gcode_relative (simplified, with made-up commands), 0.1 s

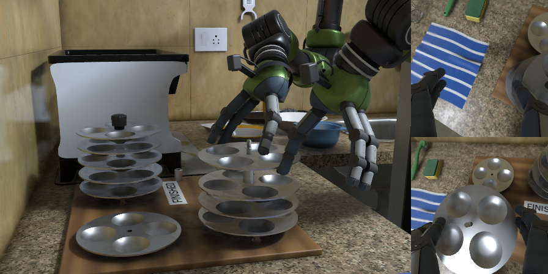R 495 168 1013, 51 22 -83, 23 -97 -11, 123, tips 0 -71 145, 12 69 146, -12 70 146. L 445 342 1008, 38 24 -90, 27 -95 -13, 120, tips 0 69 146, 12 -68 147, -12 -68 147. Camera 769 871 1188, -28 -93 -22, -96 29 0

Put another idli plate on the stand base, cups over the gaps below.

T1 G91 G1 X-0.1 Y0.0 Z-4.5 A0.0 B0.0 C0.0 S108.5
T2 G91 G1 X0.0 Y0.3 Z-5.4 A0.0 B0.0 C0.0 S125.9
